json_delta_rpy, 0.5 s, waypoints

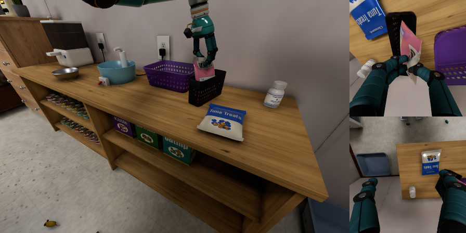R 522 -75 331, 0 0 -100, 0 100 0, 126, tips 0 -75 146, 12 74 147, -12 74 147. L 713 225 158, 16 -20 -97, 34 93 -13, 0, tips 0 8 145, 12 -7 147, -12 -7 146. Camera 168 45 276, 71 42 -56, 51 -86 0

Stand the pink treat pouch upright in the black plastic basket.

{"right": {"position": {"x": -7.9, "y": -32.4, "z": 0.3}, "rotation": {"roll": 0.0, "pitch": 0.1, "yaw": 0.0}}, "left": {"position": {"x": -1.2, "y": 2.0, "z": 19.7}, "grip": 0.29, "thumb": {"thumb_x": 0.0, "thumb_y": 20.0, "thumb_z": 0.0}, "index": {"index_x": 0.0, "index_y": -18.9, "index_z": -0.2}, "middle": {"middle_x": 0.0, "middle_y": -20.0, "middle_z": 0.0}}}
